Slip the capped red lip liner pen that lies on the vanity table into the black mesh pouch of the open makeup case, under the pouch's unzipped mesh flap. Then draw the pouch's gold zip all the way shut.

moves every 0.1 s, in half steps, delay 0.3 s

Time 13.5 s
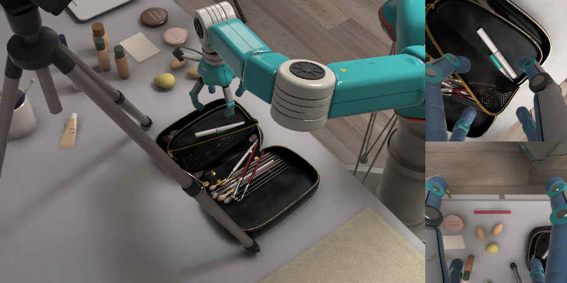C551 R510733572500600499481499402126t500427623i572500623m500572623r428500623e554690628 L492761494500600500459500591089t500550630i552500624m500448624r448500624e528694432

hold
L501498527500490500500t500490500i492500500m500508500r508500500
L499500557500480500500t500487500i488500500m500512500r512500500
L497502585500470500500t500489499i490500499m500511499r511500499
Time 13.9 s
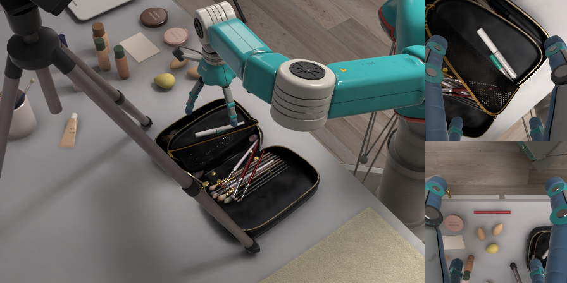C551 R510733572500600499481499402126t500427623i572500623m500572623r428500623e554690628 L492761494500600500459500591126t500572623i572500624m500428623r428500623e528694432

L496504599500464500500t500493499i491500499m500510499r511500499
L498504604500462500500t500495500i490500500m500511500r512500500
L499504606500462502500t500495500i489500500m500512500r513500500
L497504606502462502500t500495500i489500500m500512500r513500500
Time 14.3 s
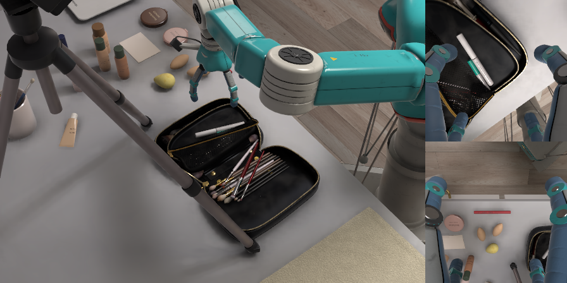C551 R510733572500600499481499402126t500427623i572500623m500572623r428500623e554690628 L491762508500600500444500583105t500559623i560500624m500440623r440500623e524695442

L498506604502462500500t500494500i489500500m500512500r512500500
L498506604500462500500t500492500i488500500m500512500r512500500
L498508604500462502500t500491500i488500500m500512500r512500500
L499524598502458502500t500491500i488500500m500512500r512500500
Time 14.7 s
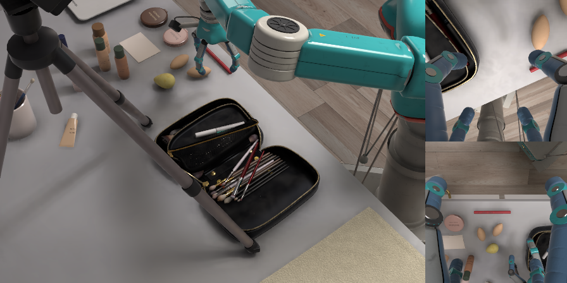C551 R510733572500600499481499402126t500427623i572500623m500572623r428500623e554690628 L490764531500600500422500563085t500553623i548500623m500454623r455500623e520697463

L498542583502456500500t500489500i488500500m500511500r505500500
L498556551500462500500t500488500i494500500m500505500r505500500
L500560520500472502500t500488500i495500500m500504500r504500500
L500548502502480502500t500497499i493500498m500507498r507500498
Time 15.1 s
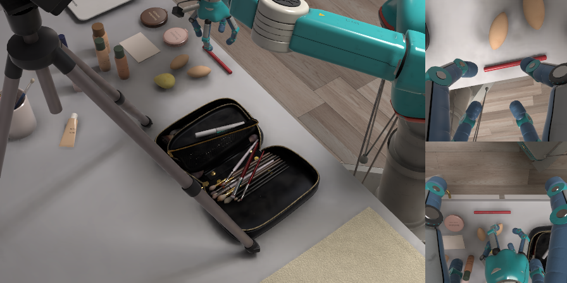C551 R510733572500600499481499402126t500427623i572500623m500572623r428500623e554690628 L489768553500600500407500536060t500542623i534500624m500468623r469500623e522702487

L500532498502486500500t500487495i476500490m500523491r523500491
L500516498t500498499i496500499m500503499r503500499
Lt500487496i486500494m500513494r513500494
Lt500502502i512500504m500488504r489500504
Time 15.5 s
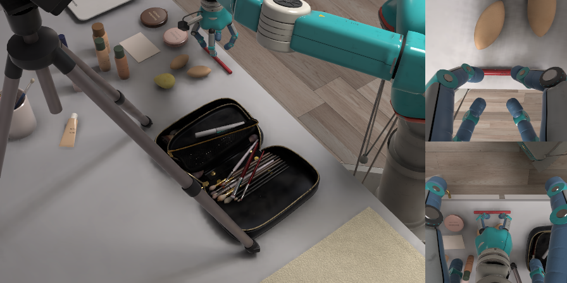C551 R510733572500600499481499402126t500427623i572500623m500572623r428500623e554690628 L488780558500600500401500516041t500530622i525500622m500476622r475500622e525711497

L502496500t500503503
hold
hold
Li502500501
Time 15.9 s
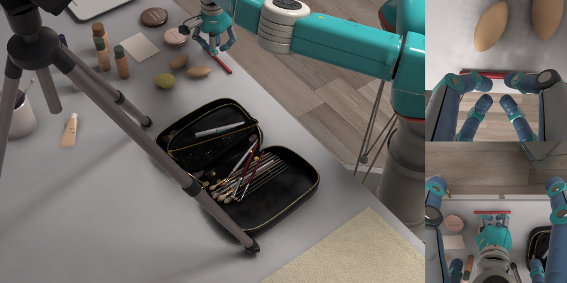C551 R510733572500600499481499402126t500427623i572500623m500572623r428500623e554690628 L488782558500600500401500514028t500523621i518500620m500482620r482500620e525713497

hold
hold
L500508498
L501522496
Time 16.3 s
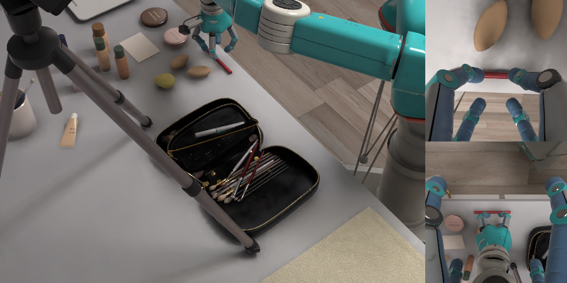C551 R510733572500600499481499402126t500427623i572500623m500572623r428500623e554690628 L488782558500600500401500514040t500527623i527500623m500474623r474500623e525713497

L503532496
L503536496
L502530498500502500500
L502522498
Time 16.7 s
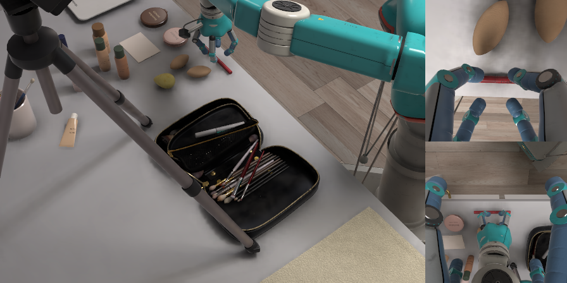C551 R510733572500600499481499402126t500427623i572500623m500572623r428500623e554690628 L488785557500600500401500514040t500527623i527500623m500473623r474500623e525714497

L502514498
L500506500
L500502500
hold
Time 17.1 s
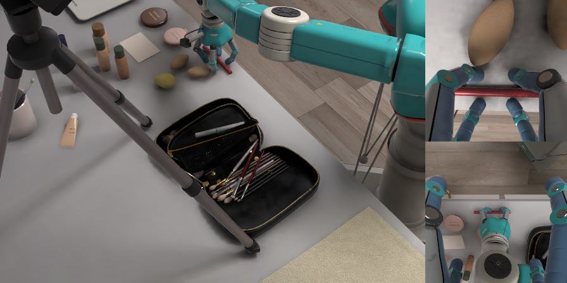C551 R510733572500600499481499402126t500427623i572500623m500572623r428500623e554690628 L489792557500600500401500515040t500527623i527500623m500473623r474500623e525719497

hold
Lt500494500i495500500m500504501r504500501
hold
Lt500494500i495500500m500505500r505500500
